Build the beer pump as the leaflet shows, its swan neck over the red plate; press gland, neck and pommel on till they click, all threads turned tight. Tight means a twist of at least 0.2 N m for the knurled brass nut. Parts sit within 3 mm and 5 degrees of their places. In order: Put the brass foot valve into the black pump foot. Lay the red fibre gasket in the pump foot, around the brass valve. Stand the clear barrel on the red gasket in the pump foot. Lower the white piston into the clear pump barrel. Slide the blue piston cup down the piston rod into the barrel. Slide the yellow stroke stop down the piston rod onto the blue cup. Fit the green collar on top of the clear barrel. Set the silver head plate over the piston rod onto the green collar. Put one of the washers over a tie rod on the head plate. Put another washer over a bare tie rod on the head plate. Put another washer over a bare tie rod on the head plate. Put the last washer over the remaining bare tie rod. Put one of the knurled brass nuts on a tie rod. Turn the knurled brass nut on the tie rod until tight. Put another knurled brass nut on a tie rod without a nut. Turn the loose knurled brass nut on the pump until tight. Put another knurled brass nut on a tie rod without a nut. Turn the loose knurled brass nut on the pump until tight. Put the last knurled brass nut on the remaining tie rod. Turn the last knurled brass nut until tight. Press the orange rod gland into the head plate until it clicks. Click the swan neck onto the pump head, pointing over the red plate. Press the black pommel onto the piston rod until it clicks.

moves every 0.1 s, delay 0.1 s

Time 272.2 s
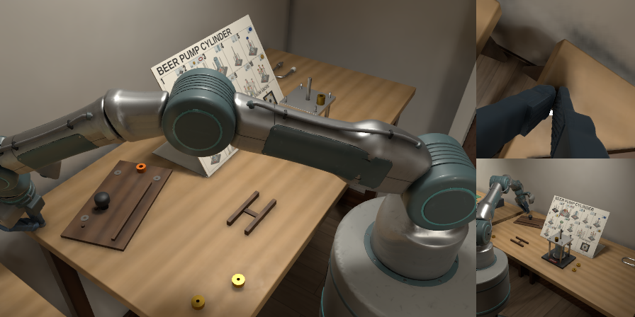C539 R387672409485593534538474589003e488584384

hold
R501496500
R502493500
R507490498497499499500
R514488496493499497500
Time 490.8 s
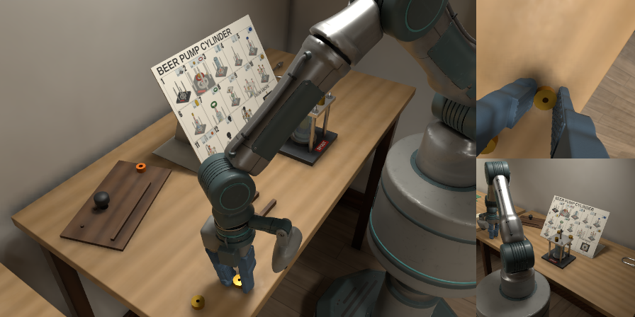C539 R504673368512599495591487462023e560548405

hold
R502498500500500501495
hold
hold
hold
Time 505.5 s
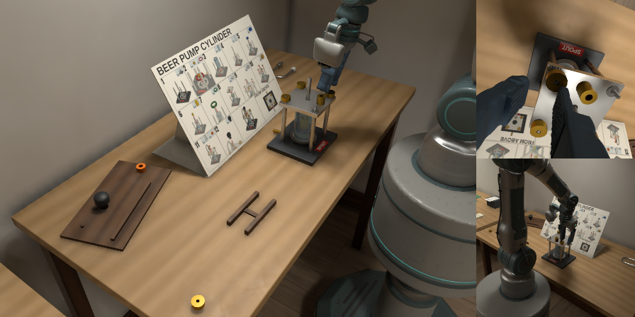C539 R556633489480598498446487417032e627514441

R510505505
R512504499
R511504494
R506504490
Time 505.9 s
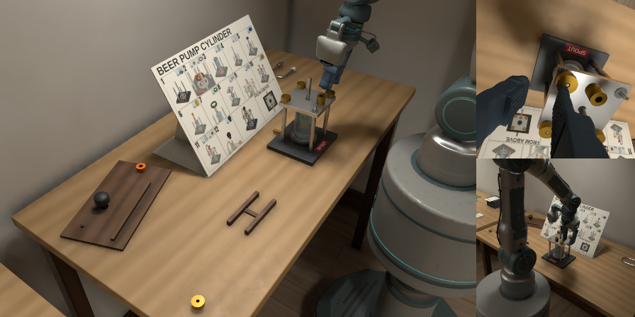C539 R559633491479598499445487417032e629514440

R502504487
R495504488
R490504492
R489505499
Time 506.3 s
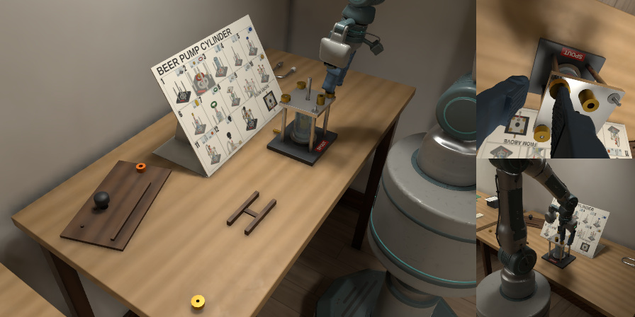C539 R558633488479598499446488417032e629514439

R491505504
R494505505
hold
hold
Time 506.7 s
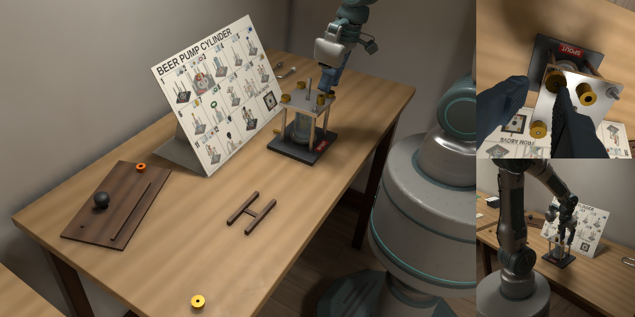C539 R556633489480598498446487417032e627514441

hold
R498500501
R498496500500500500500
R502496494497500495500
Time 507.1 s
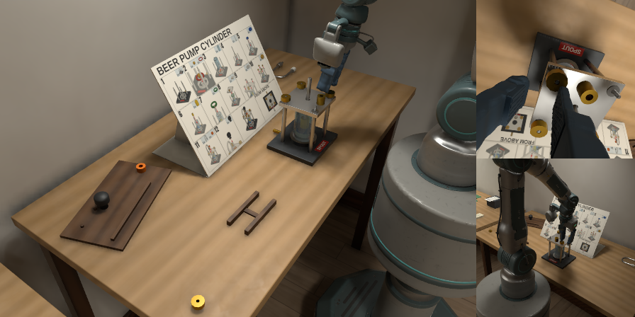C539 R555633489480598498446487417032e627514441

R507497487494500491500
R508499487494500491500
R507499490495500493500
R504503494
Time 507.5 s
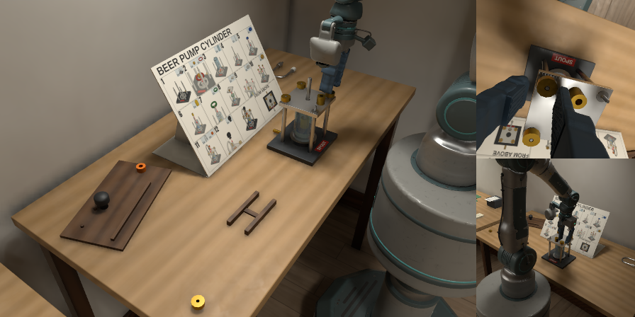C539 R558632485491599491444487418032e625514443

R502506498
R501509499
R501509499499500500484
R501507500
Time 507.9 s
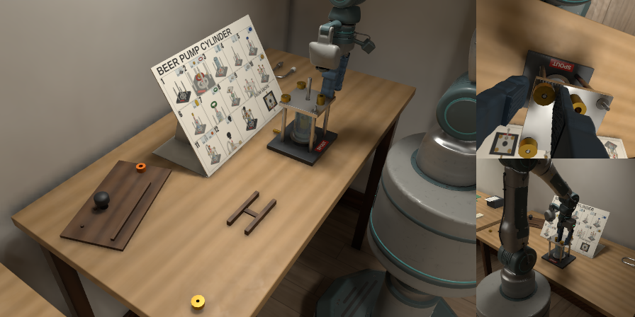C539 R558636484492599489444487418032e622514445

R502503501
R502500501
hold
hold
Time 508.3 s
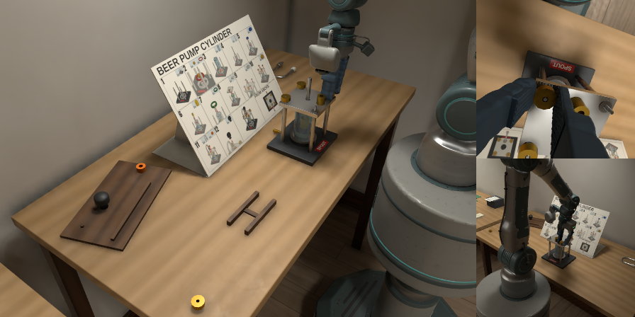C539 R558637485492599489444486418024e622514446

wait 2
R500500501501508499500
R499500502501515499500
R499500502500519500500
R499500502500519500500
